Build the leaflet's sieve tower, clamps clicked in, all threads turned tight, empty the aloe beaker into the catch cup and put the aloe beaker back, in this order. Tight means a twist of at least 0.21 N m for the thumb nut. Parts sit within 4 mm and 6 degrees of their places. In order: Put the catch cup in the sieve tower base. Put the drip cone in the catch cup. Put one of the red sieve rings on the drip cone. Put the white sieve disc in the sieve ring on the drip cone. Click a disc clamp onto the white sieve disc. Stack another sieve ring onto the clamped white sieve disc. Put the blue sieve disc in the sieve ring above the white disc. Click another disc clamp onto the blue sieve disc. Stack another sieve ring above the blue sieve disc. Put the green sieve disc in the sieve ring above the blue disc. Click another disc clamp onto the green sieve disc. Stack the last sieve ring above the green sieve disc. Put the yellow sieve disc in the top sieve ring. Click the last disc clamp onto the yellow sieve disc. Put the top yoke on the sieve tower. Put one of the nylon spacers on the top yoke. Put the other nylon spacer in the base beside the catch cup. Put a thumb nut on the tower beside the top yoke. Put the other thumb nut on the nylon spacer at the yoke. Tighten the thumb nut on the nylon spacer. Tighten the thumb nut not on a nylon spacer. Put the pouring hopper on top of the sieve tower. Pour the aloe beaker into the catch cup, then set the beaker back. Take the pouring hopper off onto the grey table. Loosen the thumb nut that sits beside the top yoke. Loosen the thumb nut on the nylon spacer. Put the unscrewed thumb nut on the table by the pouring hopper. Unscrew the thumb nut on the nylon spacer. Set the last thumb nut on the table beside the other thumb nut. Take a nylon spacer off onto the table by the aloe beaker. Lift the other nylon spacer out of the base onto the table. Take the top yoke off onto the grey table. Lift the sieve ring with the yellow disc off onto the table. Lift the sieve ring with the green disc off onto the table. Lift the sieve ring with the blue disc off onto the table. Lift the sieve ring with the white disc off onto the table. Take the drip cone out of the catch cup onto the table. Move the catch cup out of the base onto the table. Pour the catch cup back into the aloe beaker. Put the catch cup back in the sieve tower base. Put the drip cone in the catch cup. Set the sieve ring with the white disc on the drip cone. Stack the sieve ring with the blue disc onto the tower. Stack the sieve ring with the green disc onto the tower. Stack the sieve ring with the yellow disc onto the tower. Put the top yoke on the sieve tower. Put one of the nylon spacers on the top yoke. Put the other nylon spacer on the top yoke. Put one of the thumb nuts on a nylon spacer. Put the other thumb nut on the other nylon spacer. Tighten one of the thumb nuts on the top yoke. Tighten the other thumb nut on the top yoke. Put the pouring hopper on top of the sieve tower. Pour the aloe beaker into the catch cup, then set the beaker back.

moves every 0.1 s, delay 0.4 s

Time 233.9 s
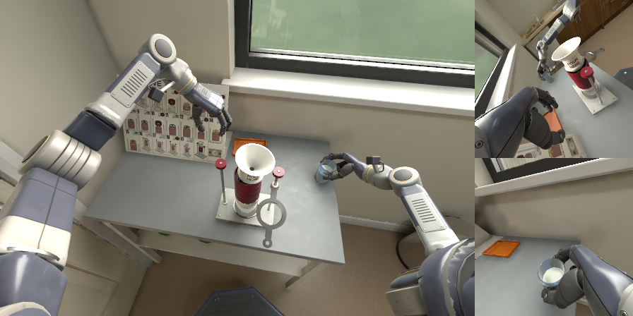C551 R578652362430571511516500599048t516515624i523578625m506579625r490540563l479539557e603608253 L479606366500600500401500516044t515482624i524423625m506424625r490460566l479461559e419572308 E495552

R466458496507483498500e507491512
R461461496507483498500t501525495i500493499m500483495r500501497l500501498e505492514
R459463496508482499500t500524495m500484495l500501498e504492517
R460462495508482499500t500523496i500494499m500484496e504490520
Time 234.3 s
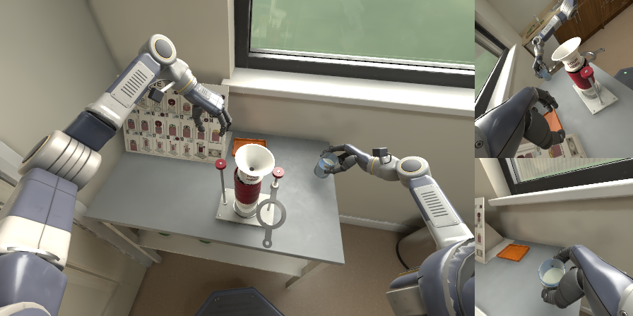C551 R573640361430571506504494600047t516515624i523576625m506577626r490540560l479540555e606604254 L479606366500600500401500516044t515482624i524423625m506424625r490460566l479461559e419572308 E495552

R462461495508483499500t500521496i500495499m499486496r500501499e504488523
R463459496508483499500t500520497l500501499e504486526
R464458497507483499500t500519497i499496499r500501499e502484530
R466457496507482499500r499501499e501482532
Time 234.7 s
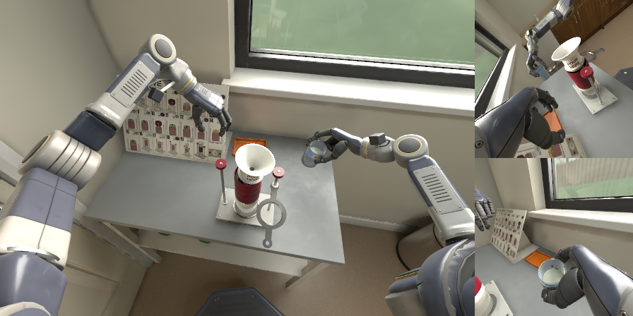C551 R557623360432573496477484596047t516515624i524576625m506578626r490541557l478541552e609600259 L479606366500600500401500516044t515482624i524423625m506424625r490460566l479461559e419572308 E495552

R466457495508482499500t500521496i499495499r499502499e499481533
R464458495508483499500t500524495i500493499m500484495e496481534
R462461493507483499500t500526495e493481534
R459465490507483499500t501527494i500492499m500483495e489482534
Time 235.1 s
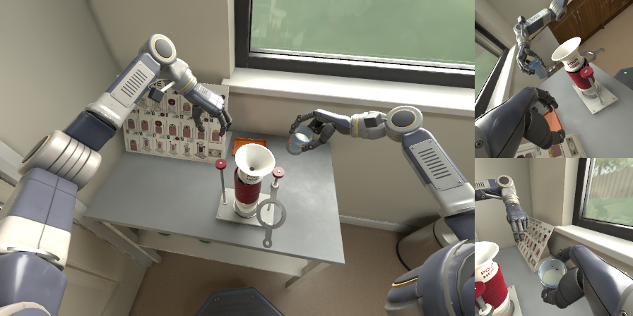C551 R542606358436575487453474584047t516514624i523576625m505577626r490542556l478542551e611594270 L479606366500600500401500516044t515482624i524423625m506424625r490460566l479461559e419572308 E495552

R456471486508483499500e486484532
R454476483508483499500e483486532
R454482482507483499500t500526495e481489530
R456485482507485499500e479490528
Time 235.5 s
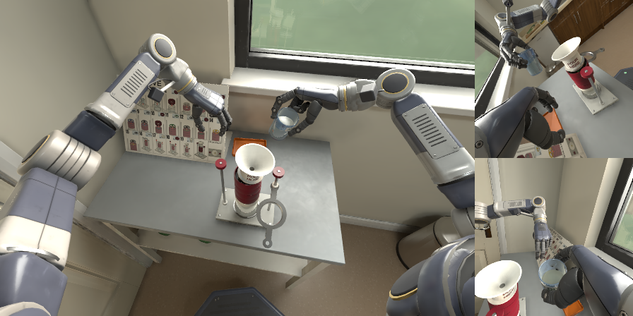C551 R526588355442579479432467565047t516515624i524576625m505577626r490543556l478542551e610585284 L479606366500600500401500516044t515482624i524423625m506424625r490460566l479461559e419572308 E495552

R466489486505489499500t500524495i499493499e483492521
R479493490503493500500t500522496i499495499m501485496e488495514
R490497495502496500500t499521496m501486496
Rt499520496i500496499
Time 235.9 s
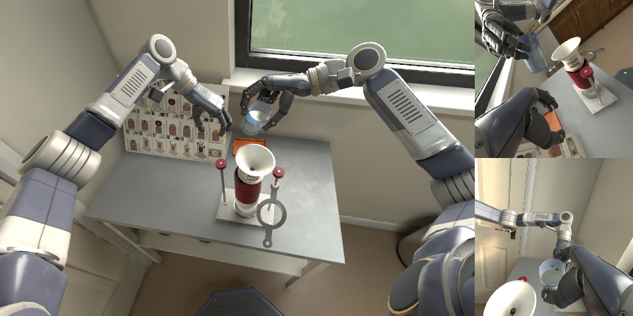C551 R507579348449582474417462541047t516515624i524576625m505577626r490543556l478542551e603579297 L479606366500600500401500516044t515482624i524423625m506424625r490460566l479461559e419572307 E495552

R500499499
Rt500522496i500495499m499485496
Rt501525495i499493499m499483495
Rt501527494
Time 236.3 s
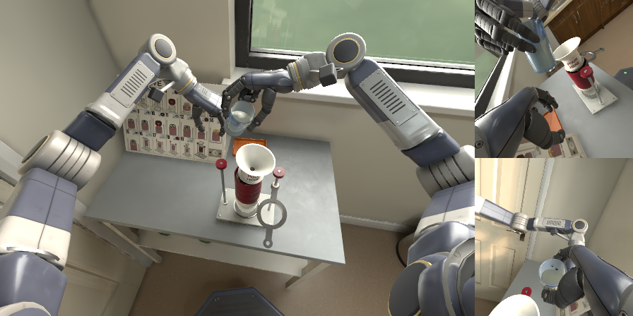C551 R499577344453584473413461531047t516515624i523576625m507577626r490543556l478542551e598576304 L479606366500600500401500516044t515482624i524423625m506424625r490460566l479461559e419572307 E495552

Ri499492499
hold
hold
hold
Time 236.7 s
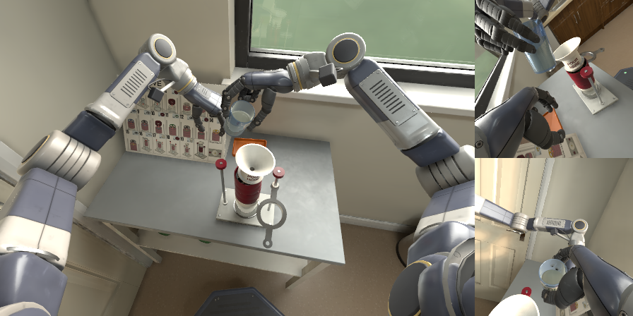C551 R499577345453584473413461531047t515515624i524576625m506577626r490543556l478542551e598576304 L479606366500600500401500516044t515482624i524423625m506424625r490460566l479461559e419572307 E495552

Rt500525495i499493499
R500500498
Rt500523496i500494500m500484496
Rt500522496
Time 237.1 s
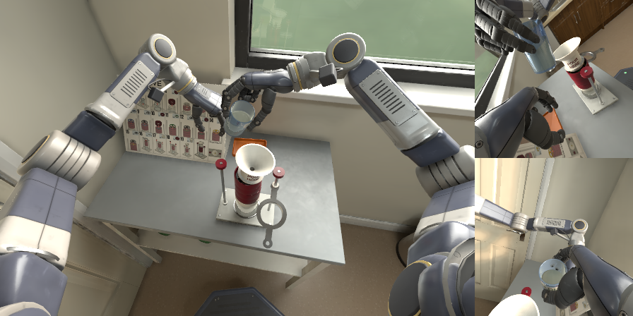C551 R499577345453584473413461531047t515515624i523576625m506577626r490543556l478542551e598576304 L479606366500600500401500516044t515482624i524423625m506424625r490460566l479461559e419572307 E495552

Ri500495499
Rt500520497m500485496
R500500498504500502500t500518497i499497499m500487496
R501503496510500505500m500486496
